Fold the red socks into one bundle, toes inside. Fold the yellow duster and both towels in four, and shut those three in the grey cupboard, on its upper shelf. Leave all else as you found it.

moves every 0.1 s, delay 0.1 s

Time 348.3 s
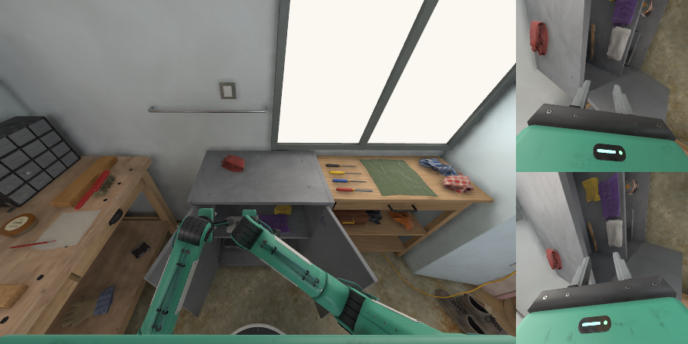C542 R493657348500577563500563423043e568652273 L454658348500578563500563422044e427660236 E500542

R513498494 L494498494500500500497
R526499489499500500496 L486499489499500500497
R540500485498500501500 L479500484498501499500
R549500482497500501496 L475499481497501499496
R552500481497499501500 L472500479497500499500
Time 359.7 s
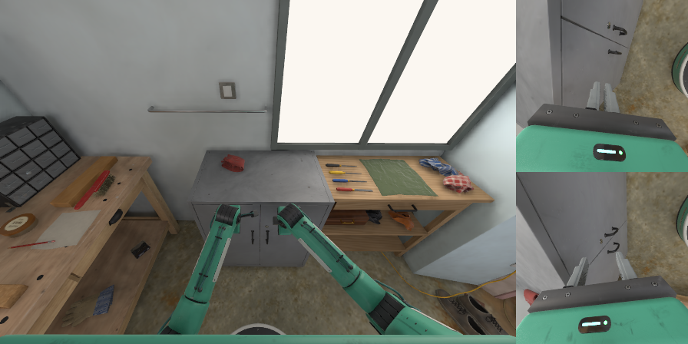C542 R526681359493590543499543410057e589650269 L476682359507590543500543410020e446658252 E500542

R528479465 L470480466499500500540e485503474
R532478467500500500523 L466478468500500500540e481502477
R534478472 L464478473500500500531e479502482
R533479477499500500510 L464479478500500500521e479501487
R528482483 L470482484e483500492
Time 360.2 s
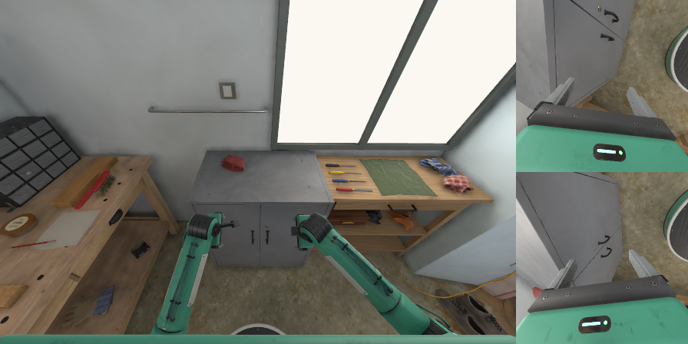C542 R543670343493590543499543410109e606647255 L459671343507590543500543410110e436660238 E500542

R521487489 L478487489e488499496
R511493494 L488493494
hold
R500499500
hold
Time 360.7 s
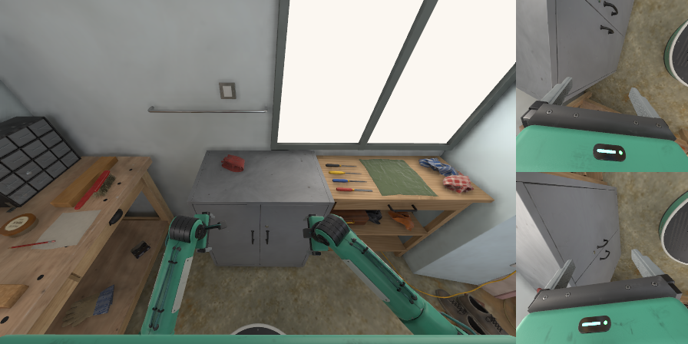C542 R550665338493590542499542409110e615644251 L451666339507590542500543410110e431660235 E500542

hold
hold
hold
hold
hold
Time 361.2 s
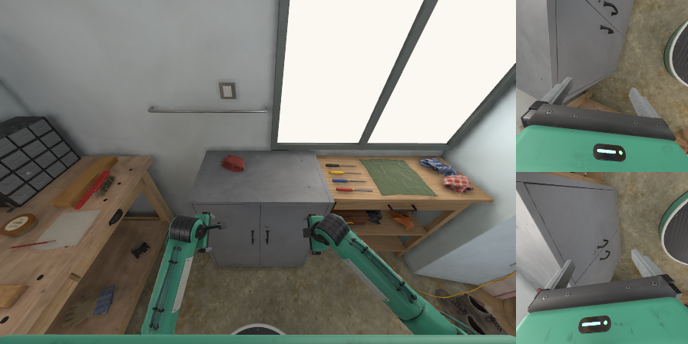C542 R550665339493591542499542409110e615644251 L451666339507590542500543410110e431660235 E500542

hold
hold
hold
hold
hold
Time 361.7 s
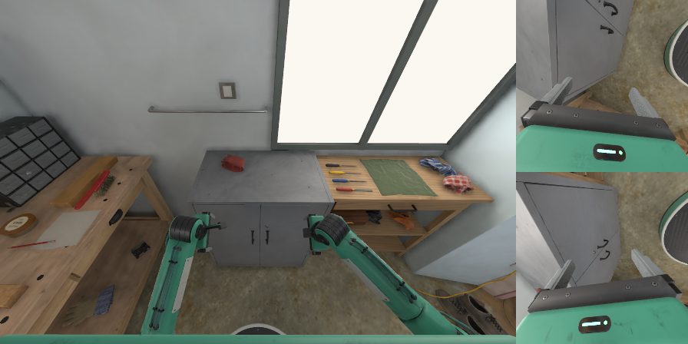C542 R550665339493591542499542409110e615644251 L451666339507590542500543410110e431660235 E500542

done
